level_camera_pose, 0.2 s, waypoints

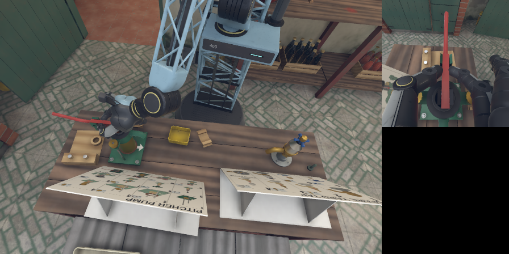R -279 573 353, -79 61 11, 11 -3 99, 8, tips 0 -16 175, 30 96 176, 0 15 178, -30 95 176. Base. Camera 780, 4 86 51, 100 -5 0
R430643338421561511511497599008t500500500i500500500m500500500r500500500 B500500500

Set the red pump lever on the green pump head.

R430644338421560511511497599009t500499500m500501500r500501499
